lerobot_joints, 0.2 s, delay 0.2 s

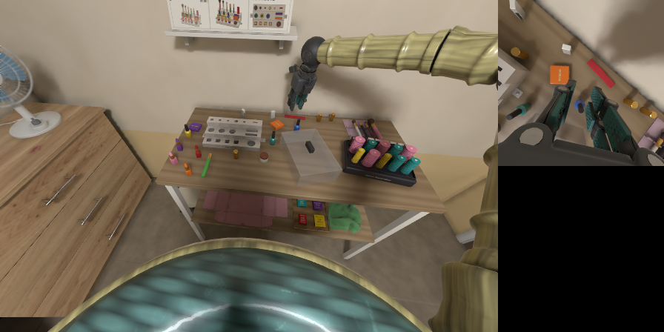R joints 113 27 63 85 -74 -65 27, 892 -63 133, 21 9 -97, 44 -90 2, 29. Torso joints 519. Camera 127 14 582, 63 11 -77, 18 -98 0
{"j1.pos": 113.0, "j2.pos": 26.6, "j3.pos": 62.6, "j4.pos": 84.8, "j5.pos": -74.4, "j6.pos": -64.7, "j7.pos": 26.7, "grip.pos": 26, "t1.pos": 519.0}

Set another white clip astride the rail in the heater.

{"j1.pos": 111.1, "j2.pos": 21.2, "j3.pos": 61.8, "j4.pos": 83.6, "j5.pos": -82.2, "j6.pos": -56.2, "j7.pos": 28.3, "grip.pos": 26, "t1.pos": 517.9}
